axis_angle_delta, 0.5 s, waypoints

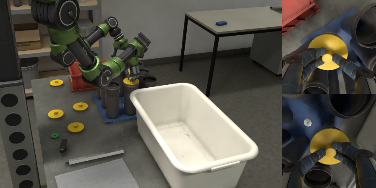R 488 155 238, 0 -4 -100, 41 -91 3, 10, tips 0 -13 143, 12 13 145, -12 15 146. L 495 367 238, -3 0 -100, 81 -59 -3, 11, tips 0 14 144, 12 -13 146, -12 -15 147. Base. Camera -37 -1298 1038, 32 80 -50, 93 -35 4

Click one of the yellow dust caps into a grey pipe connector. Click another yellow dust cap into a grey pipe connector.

right position: 0.0 0.0 -0.2; gripper: 0.0; thumb: 0.0 2.1 -1.0; index: 0.0 -1.6 -0.6; middle: 0.0 -1.8 -0.7
left rotation: -0.25 0.97 -0.01 0.4; gripper: 0.0; thumb: 0.0 -1.4 -0.6; index: 0.0 1.4 -0.6; middle: 0.0 1.4 -0.5
base: 0.0 0.0 0.0
